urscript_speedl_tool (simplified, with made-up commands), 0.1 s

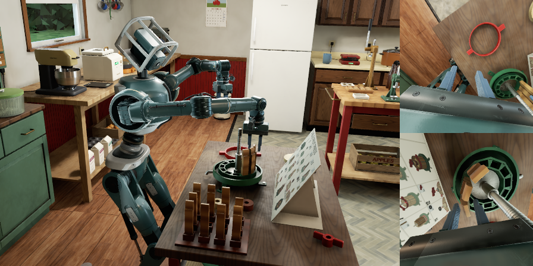R 259 618 1536, 1 100 1, -98 0 19, 32. L 128 518 1894, 1 100 0, 59 -1 -81, 44. Base. Camera 799, 1 34 94, 100 -2 0

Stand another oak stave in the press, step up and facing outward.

right: speedl(in_tool([0.013, 0.004, -0.064, 0.00, 0.00, 0.04]), a=5)
right: rq_move(181)
left: speedl(in_tool([0.000, 0.000, 0.000, 0.00, 0.00, 0.00]), a=5)
left: rq_move(154)
set_base([0.000, 0.000, 0.00])
